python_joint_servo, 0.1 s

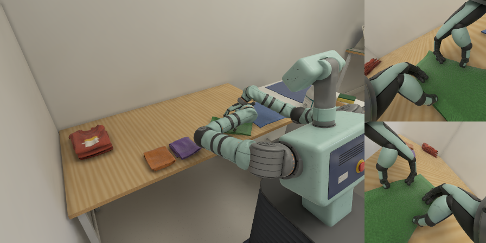R joints 68 32 -25 74 103 -92 9, 626 -75 803, -20 19 -96, 55 84 5, 41, tips 13 12 105, 18 66 105, 3 66 105. L joints 86 29 -68 103 75 -123 160, 565 -12 804, 17 -21 -96, -87 -48 -5, 42, tips 13 -12 104, 18 -66 105, 4 -67 105. Torso joints 130. Base. Camera -200 691 1523, 74 -38 -55, -48 -88 -4
right.servo_j([1.180, 0.556, -0.439, 1.286, 1.800, -1.597, 0.152])
right.gripper.move(0.041)
right.move_thumb(0.013, 0.012, 0.105)
right.move_index(0.018, 0.066, 0.105)
right.move_middle(0.003, 0.066, 0.105)
left.servo_j([1.503, 0.513, -1.195, 1.789, 1.301, -2.143, 2.792])
left.gripper.move(0.042)
left.move_thumb(0.013, -0.012, 0.104)
left.move_index(0.018, -0.066, 0.105)
left.move_middle(0.004, -0.067, 0.105)
torso.move(0.130)
base.move(0.000, 0.000, 0.000)

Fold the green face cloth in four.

right.servo_j([1.175, 0.553, -0.440, 1.287, 1.794, -1.592, 0.148])
right.gripper.move(0.042)
right.move_thumb(0.013, 0.012, 0.104)
right.move_index(0.018, 0.067, 0.105)
left.servo_j([1.500, 0.511, -1.197, 1.785, 1.293, -2.138, 2.789])
left.move_thumb(0.012, -0.012, 0.104)
